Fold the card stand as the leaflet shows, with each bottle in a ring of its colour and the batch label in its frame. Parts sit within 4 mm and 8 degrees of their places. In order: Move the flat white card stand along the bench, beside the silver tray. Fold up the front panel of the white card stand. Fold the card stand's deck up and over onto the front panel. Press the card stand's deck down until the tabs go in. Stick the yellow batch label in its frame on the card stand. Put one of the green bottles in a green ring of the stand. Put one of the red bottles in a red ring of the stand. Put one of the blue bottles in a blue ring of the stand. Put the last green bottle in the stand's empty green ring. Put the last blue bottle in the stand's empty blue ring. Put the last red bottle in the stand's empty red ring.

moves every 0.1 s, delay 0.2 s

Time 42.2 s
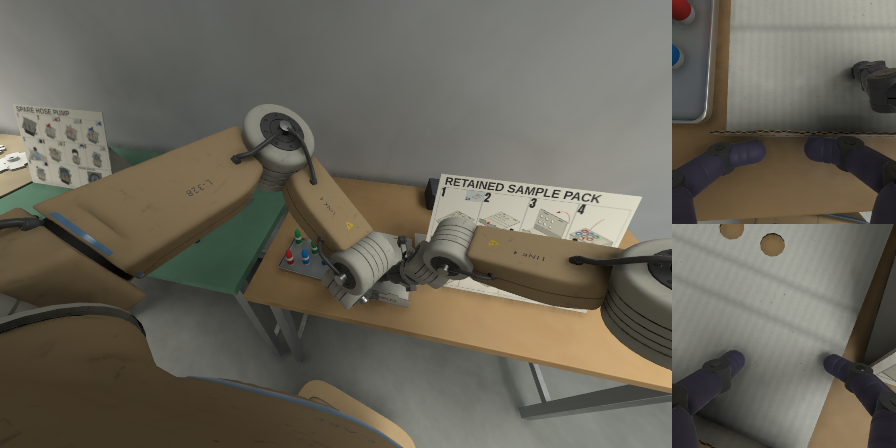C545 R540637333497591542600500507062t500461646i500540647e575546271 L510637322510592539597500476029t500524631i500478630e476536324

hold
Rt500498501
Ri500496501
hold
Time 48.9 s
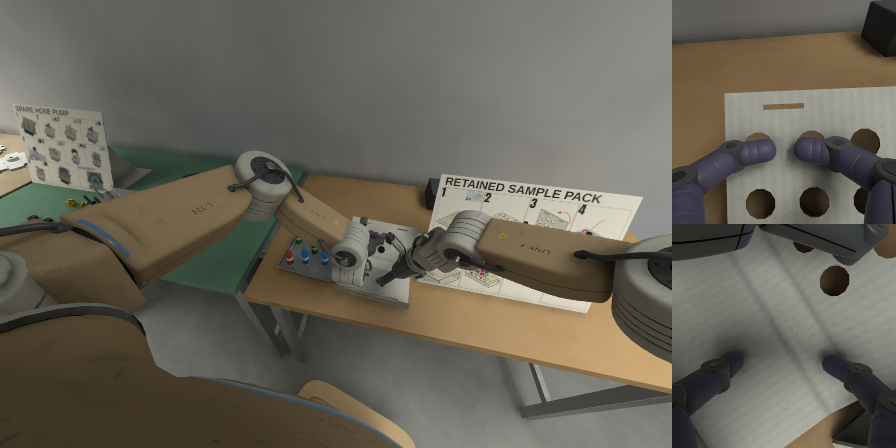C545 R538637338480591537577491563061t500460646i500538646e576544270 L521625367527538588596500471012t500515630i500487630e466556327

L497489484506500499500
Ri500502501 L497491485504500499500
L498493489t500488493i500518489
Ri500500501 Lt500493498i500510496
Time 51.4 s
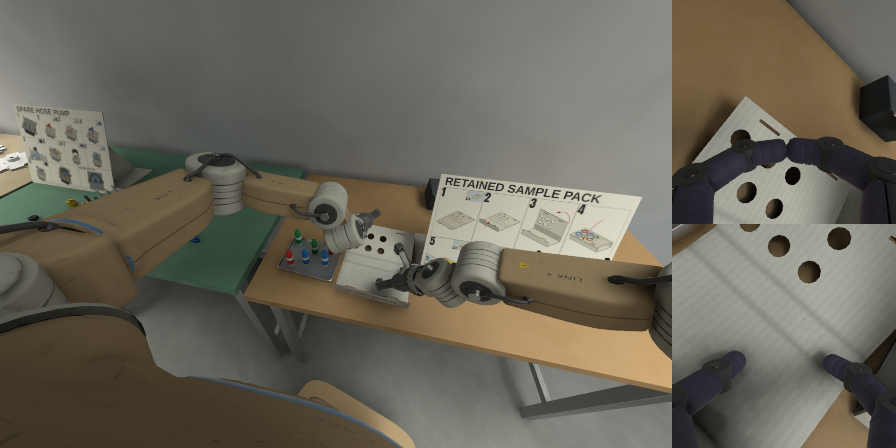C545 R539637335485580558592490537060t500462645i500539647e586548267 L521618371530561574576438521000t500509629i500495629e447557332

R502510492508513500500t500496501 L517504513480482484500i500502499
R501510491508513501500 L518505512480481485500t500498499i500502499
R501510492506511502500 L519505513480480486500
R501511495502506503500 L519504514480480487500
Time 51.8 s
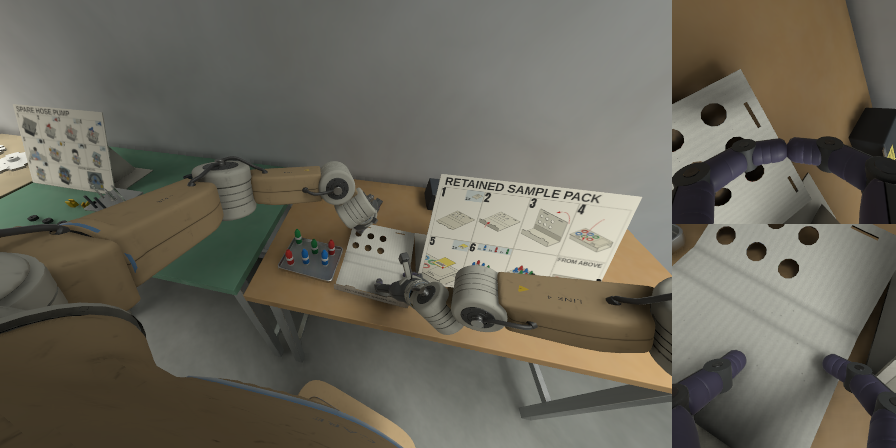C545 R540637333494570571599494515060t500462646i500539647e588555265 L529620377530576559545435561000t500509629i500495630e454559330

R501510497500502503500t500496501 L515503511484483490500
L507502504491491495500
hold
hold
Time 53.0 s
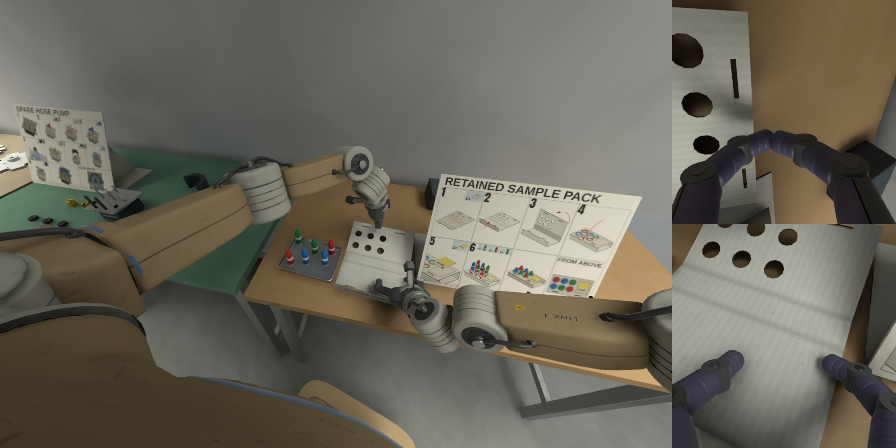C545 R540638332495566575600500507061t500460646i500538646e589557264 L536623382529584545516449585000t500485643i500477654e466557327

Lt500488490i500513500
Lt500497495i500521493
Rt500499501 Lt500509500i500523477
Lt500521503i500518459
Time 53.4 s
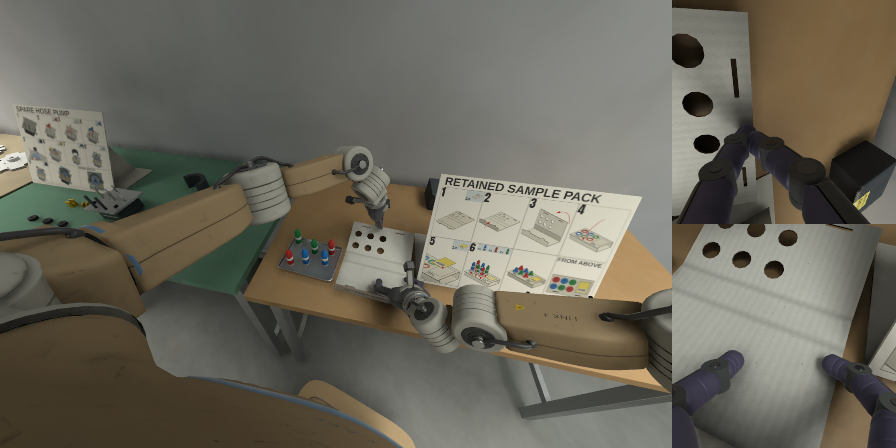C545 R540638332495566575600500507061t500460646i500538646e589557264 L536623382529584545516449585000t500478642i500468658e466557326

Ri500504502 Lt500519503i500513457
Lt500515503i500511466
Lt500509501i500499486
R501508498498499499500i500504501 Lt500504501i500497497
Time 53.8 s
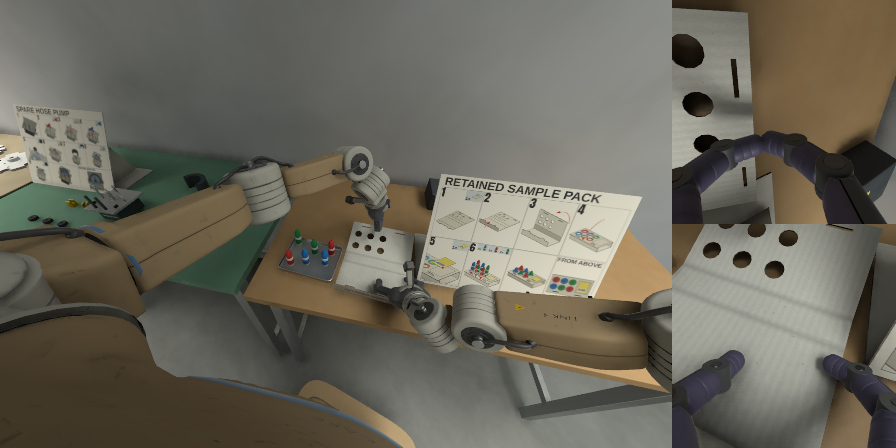C545 R540638332495566575600500507061t500460646i500539646e589557264 L536623382529584545516449585000t500498645i500488620e466557327

Li500499496
L500505499t500500501i500501496
L499518500498500500500t500499500i500502497
L499526500497500501500t500498500
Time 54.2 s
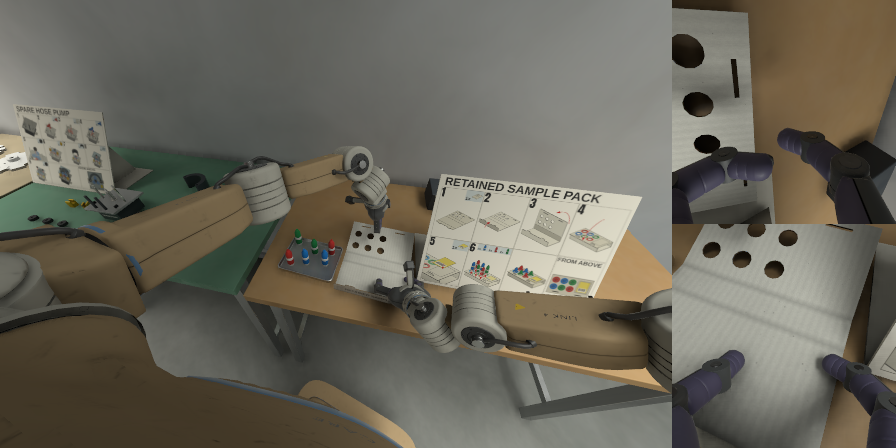C545 R540638332495566575600500507061t500460646i500538647e589557264 L536623382529584545516449585001t500503646i500486611e466558326

L498524499496500501500
Ri500505501 L498516496496501501500i500501500
Rt500499500 L497507492495501501500
L497498490495501501500
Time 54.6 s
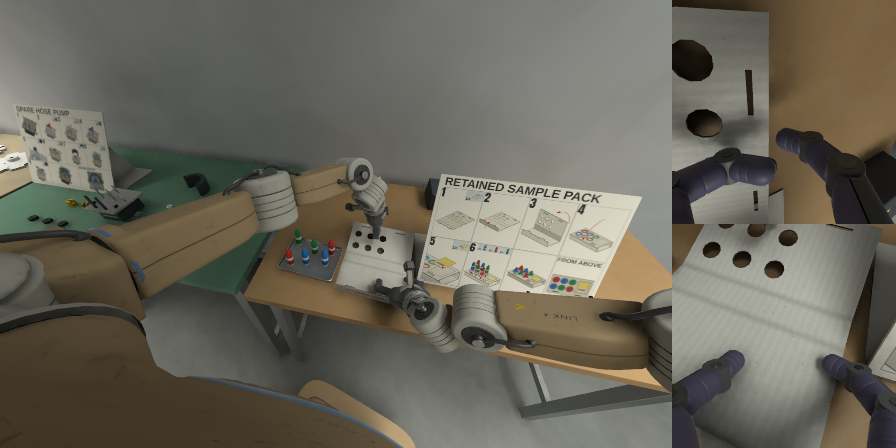C545 R540638332495566575600500507061t500460646i500538647e589557264 L536633382528587541517454587000t500501646i500487609e471560323

L498490490t500499501i500501499
L497484491
Ri500506501 L497481490
L497479488i500501500
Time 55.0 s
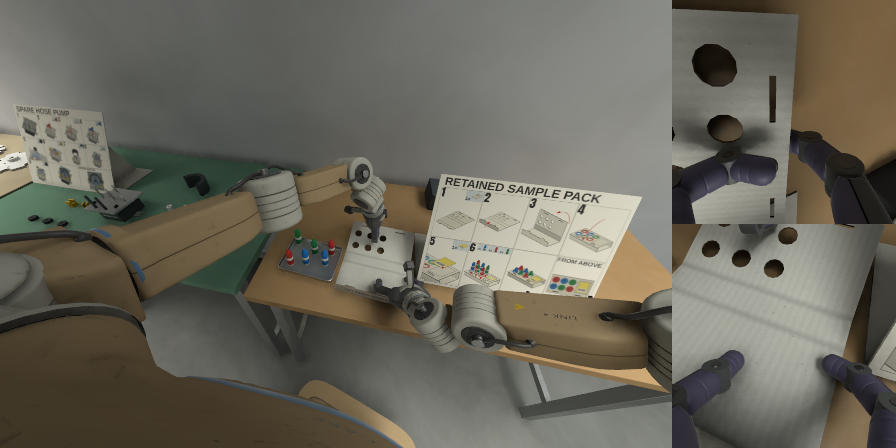C545 R540638332495566575600500507061t500460646i500538647e589557264 L535632379528589536519458589000t500501646i500488609e469559325

L496476485t500498499
L494475482
L494475479
Ri500506501 L493476476
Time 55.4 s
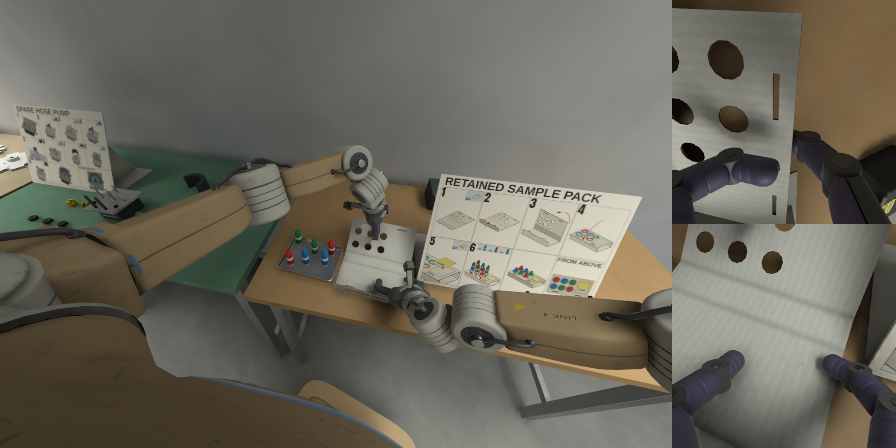C545 R540638332495566575600500507061t500460646i500539646e589557264 L533624374528589536518458589000t500501647i500489608e463557328

L493477474e495492504
L494482478t500499499e497490504
L496491488
L498497495499500501500
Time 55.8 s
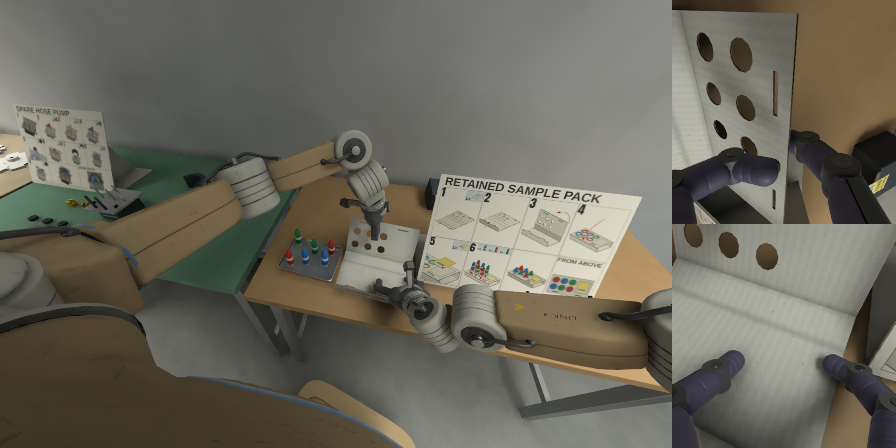C545 R540638332495566575600500507061t500460646i500539646e589557264 L531615365528589537518458589000t500500646i500489608e460556329

hold
Ri500506501 L500499499
L499498495497501501500
Ri500507501 L497495487491502503500e505481502
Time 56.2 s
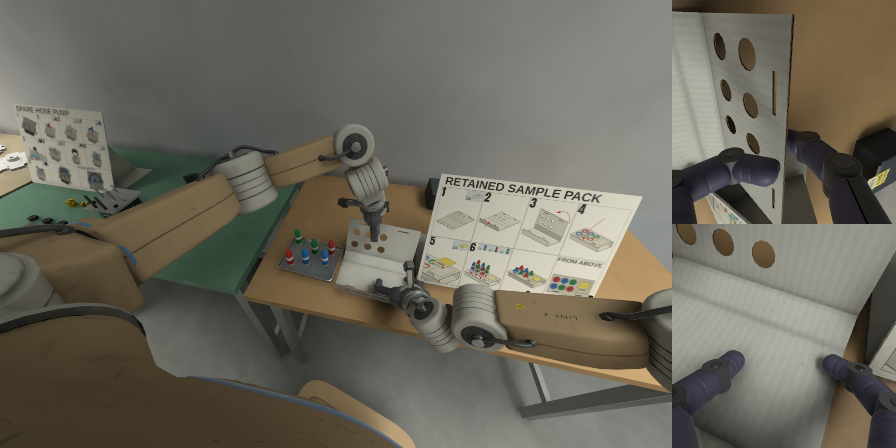C545 R540638332495566575600500507061t500460646i500539646e589557264 L530613362527589536519458589000t500500646i500489608e460554330

L495493480485503504500e507469503
L493493478483503505500e508466502
L493495478483503505500t500498499e508473499
L493497480485503505500e509481497
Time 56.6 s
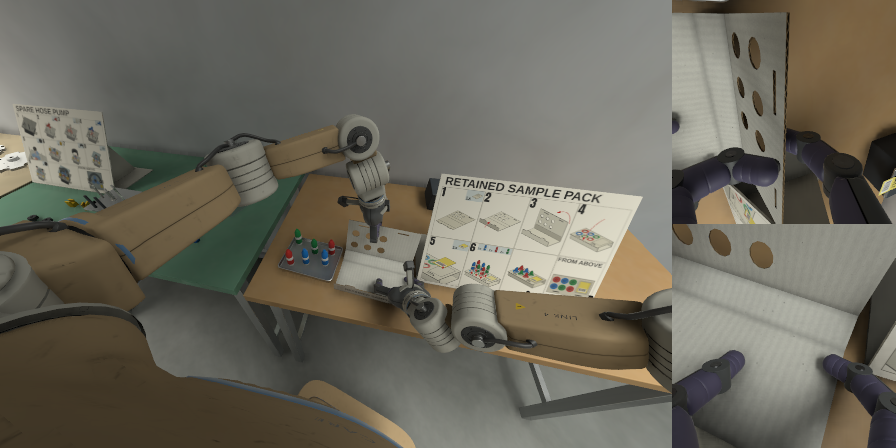C545 R540638332495566575600500507061t500461646i500539646e589557264 L529612358525594525522469593000t500500646i500489608e461548331

L494500481488502504500e507489497
L494503481491502503500e504494499
L495504483494501502500t500498500e500496500
L496504487e497499501
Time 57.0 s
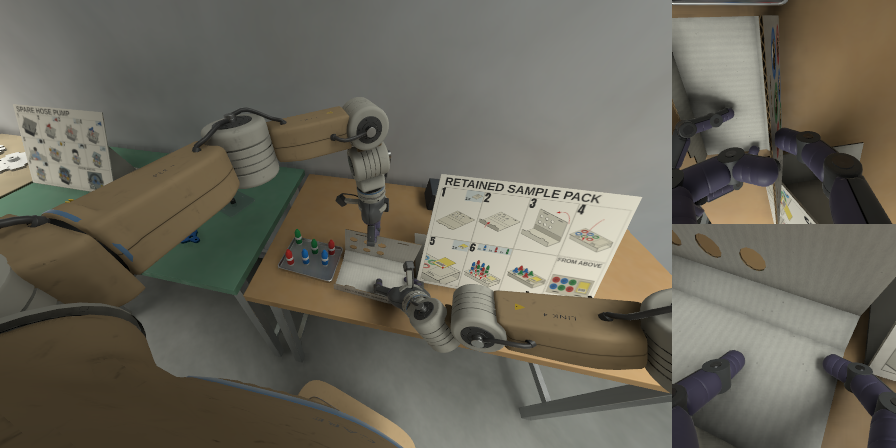C545 R540638332495566575600500507061t500461646i500539646e589557264 L526612348519598503527492596000t500500646i500489608e464539330

L497505489500500500500e495501502
L497505490e492503501
Rt500498501 L497504492e495502501
L499503495t500501500
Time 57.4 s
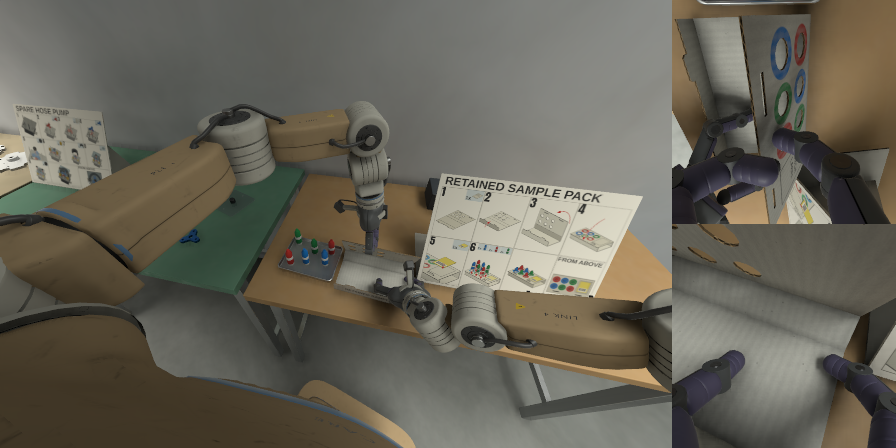C545 R540638332495566575600500507061t500461646i500539646e589557264 L524614343518598500528495596000t500499646i500489608e461539331

L500500498
hold
Ri500507502
hold
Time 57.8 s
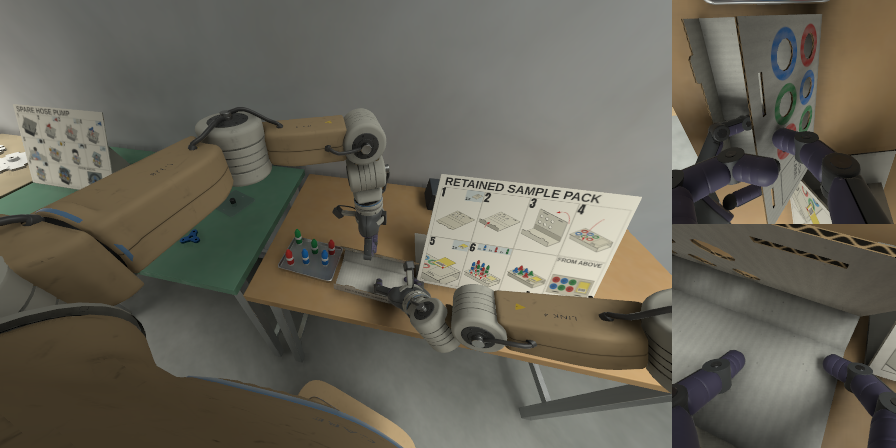C545 R540638332495566575600500507061t500461646i500539646e589557264 L524615342518598500528495596000t500499646i500489608e461539331

L501499503
L502498509
L503499512e507493497
L504499512e508492496
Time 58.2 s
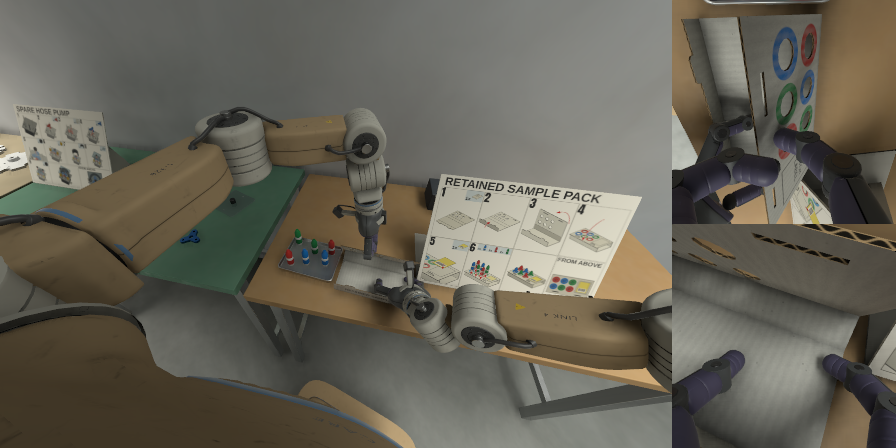C545 R540638332495566575600500507061t500461646i500539647e589557265 L524615343518598500528495596000t500500646i500489608e462539331

Ri500508501e497503500 L503500511e507494497
Rt500498500 L503501509e506497497
Re495500500 L502502508e506497497
L501505506e507500496
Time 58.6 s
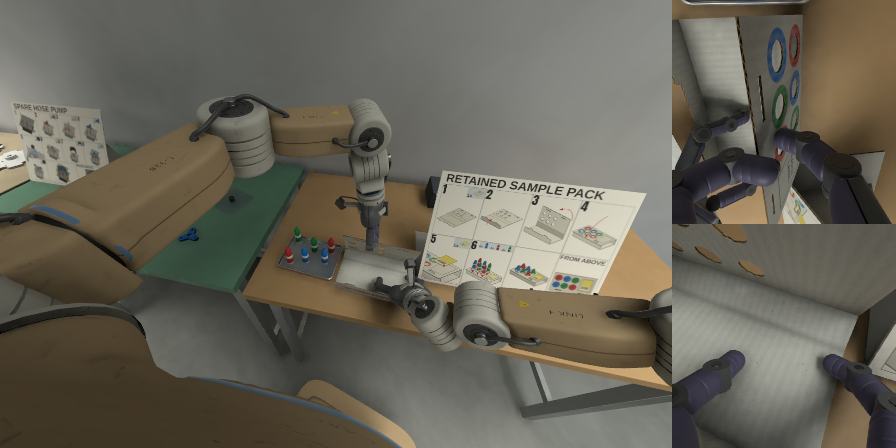C545 R540637332495566575600500507062t500460646i500539647e589556265 L525614348518598500528495596000t500500646i500489608e465535330

L501499502e503496500
Re498504499 L499498495501500500500e497497501
Ri500506500 L497496490e493496504
L497496488501499499500e491494502
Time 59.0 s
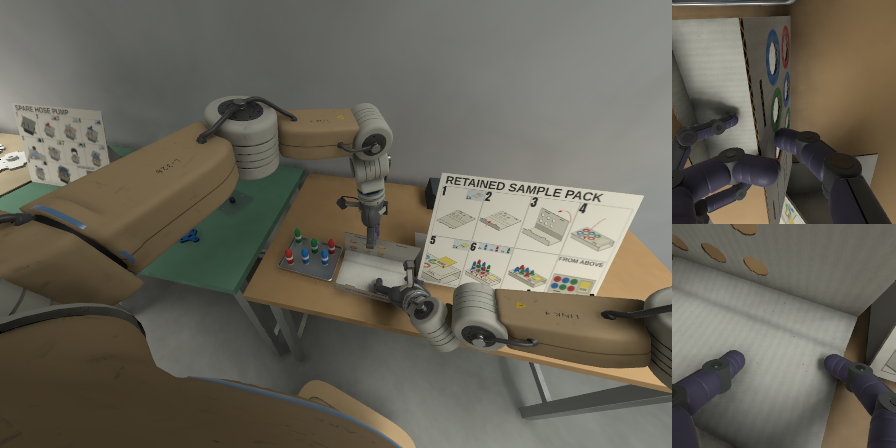C545 R540636332495566575600499507062t500461646i500540647e589556265 L526614350518598500528495596000t500500646i500489608e466534329

L495500485501499499500e489500505
R501508497 L496498485503500499500
L495501485505499499500
Ri500505501 L496502485507499498500
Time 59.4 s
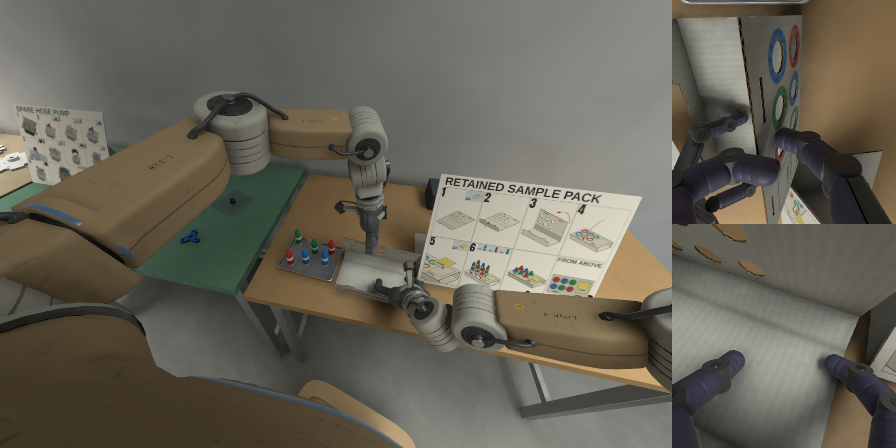C545 R540639332495566575600500507062t500461646i500540646e589557264 L525616345519598502527493596000t500501646i500489608e461535331

L496502485508498498500
L497502485509498497500
L498500490506499498500t500498499
Ri500504501
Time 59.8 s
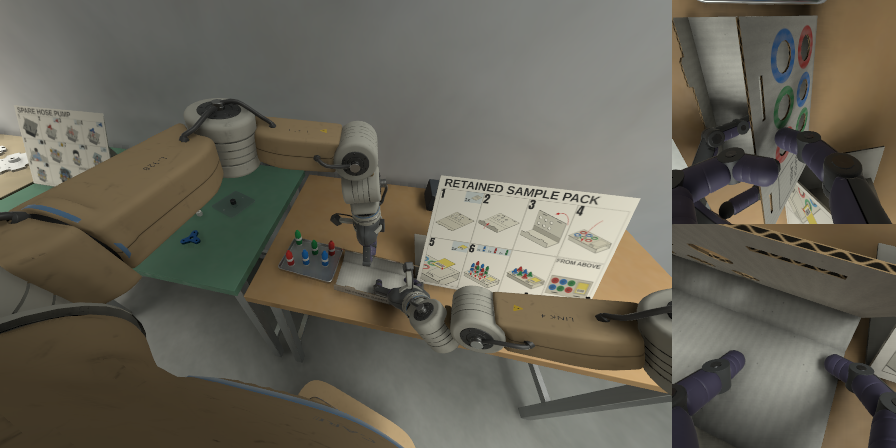C545 R540639332495566575600500507062t500461646i500540646e589557264 L523617340521597511525484595000t500501647i500489608e458536332

hold
Rt500497501 L500499499500500500500t500497499
hold
Ri500504501 L500499499
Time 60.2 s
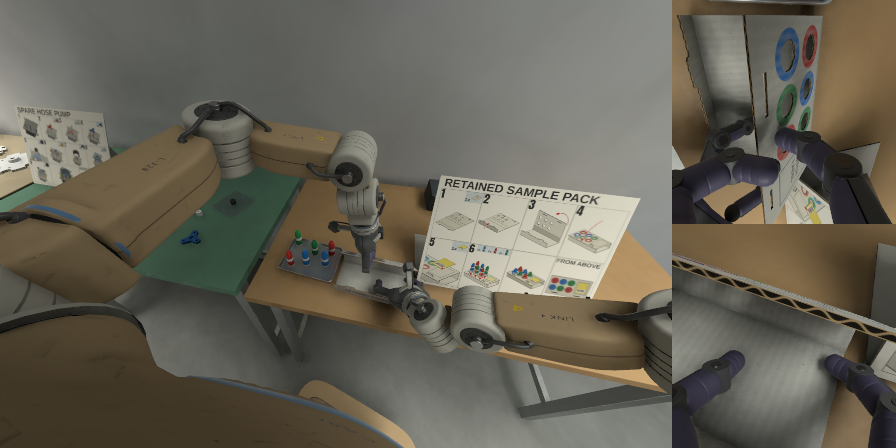C545 R540639332495566575600500507062t500461646i500540647e589557264 L523617338523596517524478595000t500501646i500489608e456537333

L502496508499500501500
Ri500503501 L506493520498501501500
L508491527497501501500
L508492528
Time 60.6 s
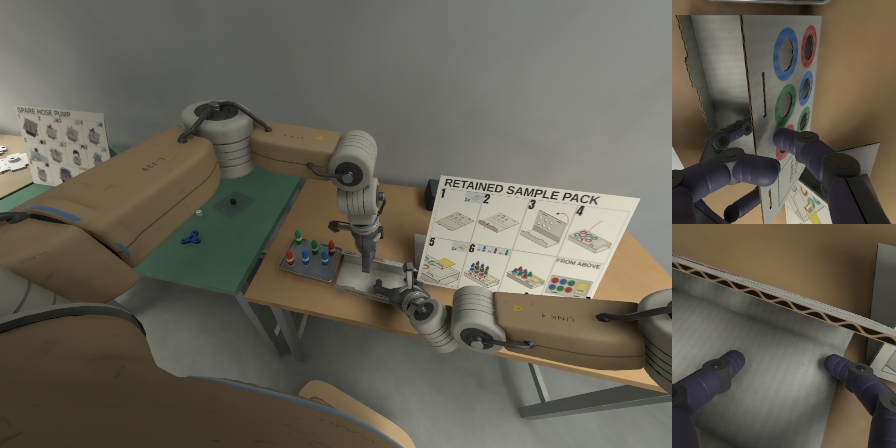C545 R540639332495566575600500507062t500461646i500540647e589557265 L523617341522596516524479595000t500499646i500489608e458536332

L507497526
L507502524502500499500t500501500
Rt500498501 L506507521503499499500
L505509516503499499500
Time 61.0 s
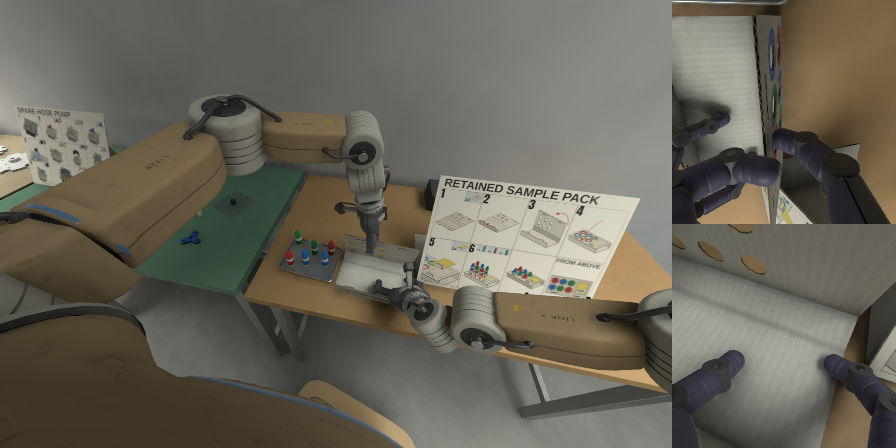C545 R540639332495566575600500507062t500460646i500539647e589557264 L527615352521597513525482595000t500498646i500489608e462535331

L503511510
Rt500498500 L501512504500500500500
Ri500503500 L500513502499500500500
L500512501498501501500
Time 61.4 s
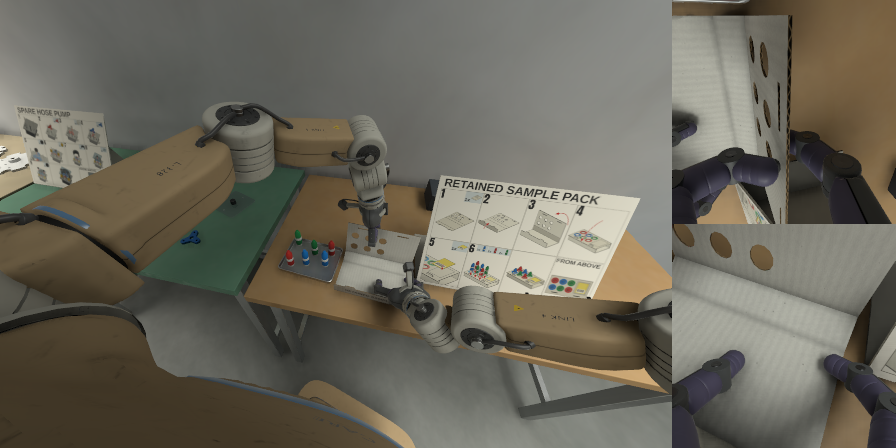C545 R540639332495566575600500507062t500461646i500540647e589557264 L529620359522596516524479595000t500500646i500489608e465538330

L499506497
Ri500502501 L498497492500500500500
L497492489
Ri500502501 L497491488502499499500
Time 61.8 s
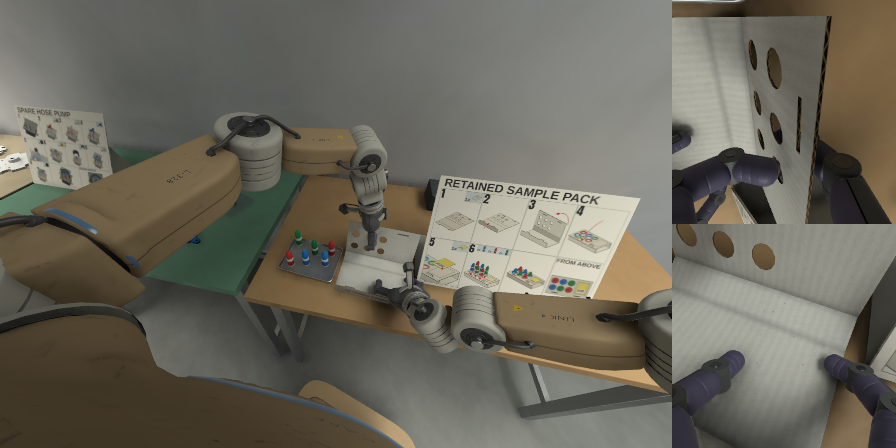C545 R540639332495566575600500507062t500460646i500540646e589557264 L528624359521597513525482595000t500500646i500489608e466540329

L496491487504499499500
L496492485505499498500
Rt500499501 L496493484506499498500
L496494484507499498500t500499500
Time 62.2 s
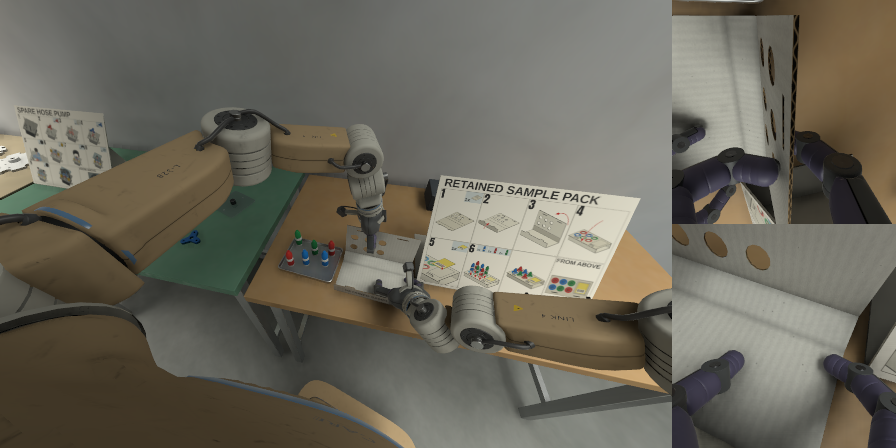C545 R540639332495566575600500507062t500460646i500539646e589557264 L527620354523596518523477594000t500500646i500489608e460538331

L495495484509498498500
L495497483511498497500t500497499
Ri500501501 L495498483512498497500t500496498
L495498483511498497500t500495497
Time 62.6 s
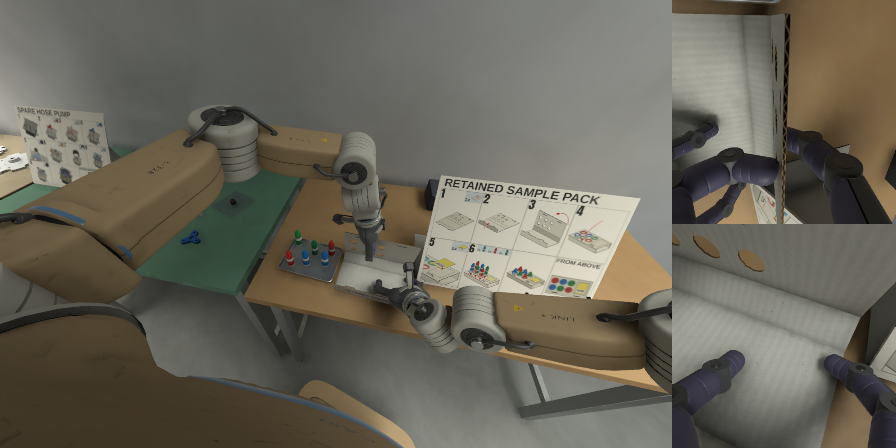C545 R540639332495566575600500507062t500461646i500540647e589557264 L525618348526592530520465591000t500503648i500489609e457538332

L497498488507499498500t500494497i500501499
L499498494
Lt500493496
Lt500492496i500502498
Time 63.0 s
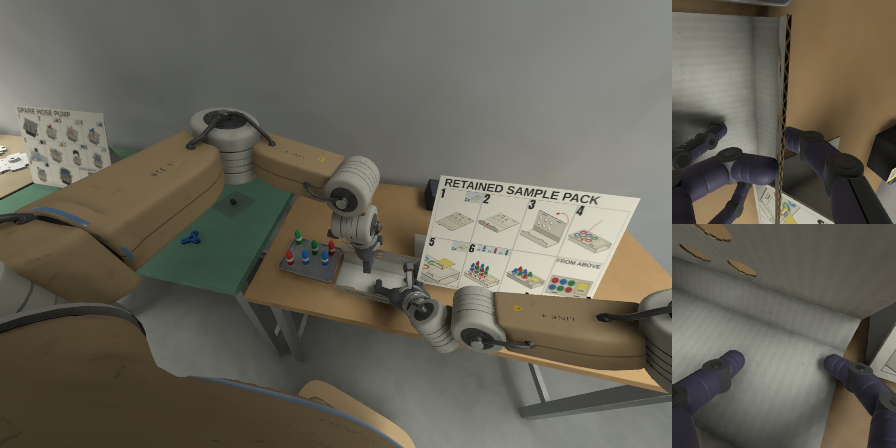C545 R540639332495566575600500507062t500460646i500539647e589557264 L524618343529586542517452586000t500504648i500488609e458539332

Lt500491495
Ri500501500 L499498496499500501500e502495500
L499497494497500501500t500491495e502490500
Rt500499500 L498497492496501501500t500490495e500490499
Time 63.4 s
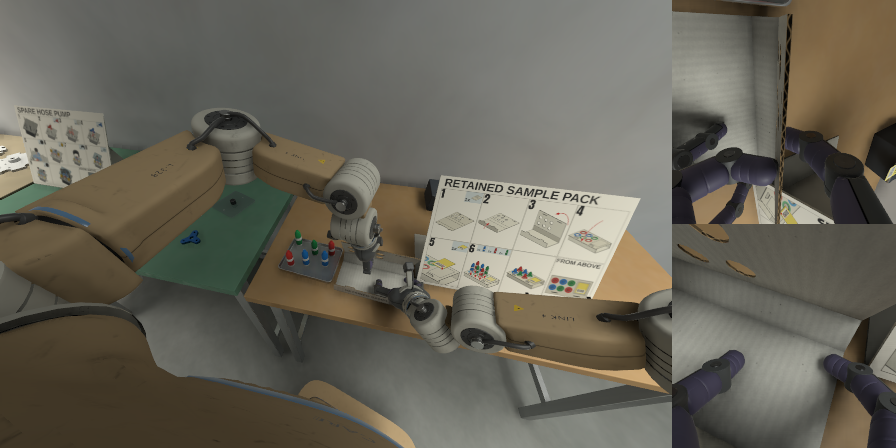C545 R540639332495566575600500507062t500460646i500539647e589557264 L524618343529586542517452586000t500503647i500488609e459539332

L498497491495501502500i500503498e501491499
L498498493t500489494e502494500
Ri500500501 Lt500488494
Lt500487493i500504498
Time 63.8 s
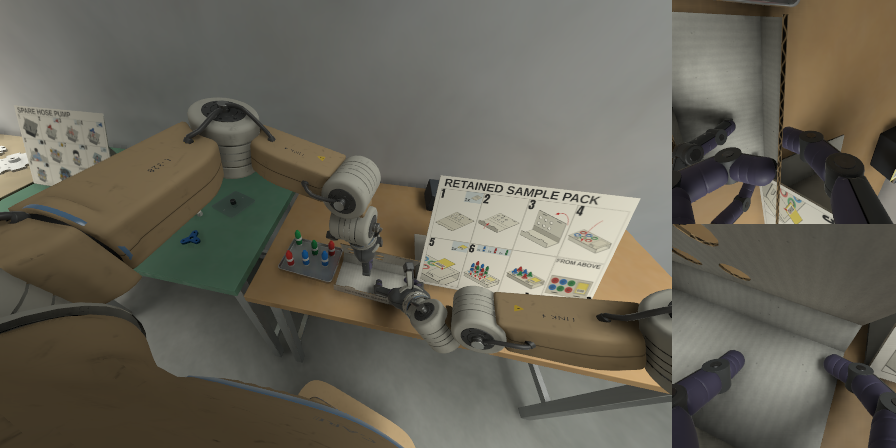C545 R540639332494566575600500507062t500460646i500540646e589557264 L523617341528588539518456588000t500504648i500487609e459535332

Lt500486493
Li500505497
Lt500485492
Ri500500501 L499499497495501501500
